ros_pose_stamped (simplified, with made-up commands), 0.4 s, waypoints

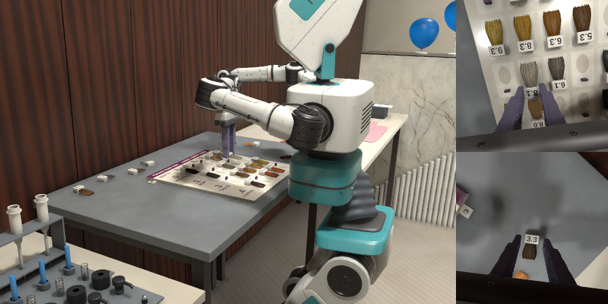R 582 -362 35, 0 0 -100, 42 -91 0, 43. L 432 -99 41, 0 0 -100, 6 100 0, 29. Base. Camera -259 1323 524, 42 -86 -29, -90 -44 1
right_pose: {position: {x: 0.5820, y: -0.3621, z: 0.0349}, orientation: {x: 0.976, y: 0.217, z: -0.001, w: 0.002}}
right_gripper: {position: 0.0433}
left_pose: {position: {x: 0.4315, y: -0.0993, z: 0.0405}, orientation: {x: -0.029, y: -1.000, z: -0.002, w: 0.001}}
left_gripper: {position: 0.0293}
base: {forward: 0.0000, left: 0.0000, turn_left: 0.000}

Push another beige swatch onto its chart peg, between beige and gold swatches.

right_pose: {position: {x: 0.5802, y: -0.3629, z: 0.0189}, orientation: {x: 0.976, y: 0.220, z: 0.001, w: -0.001}}
left_pose: {position: {x: 0.4306, y: -0.0975, z: 0.0265}, orientation: {x: -0.025, y: -1.000, z: -0.003, w: -0.002}}
left_gripper: {position: 0.0163}
base: {forward: -0.0001, left: -0.0001, turn_left: 0.000}
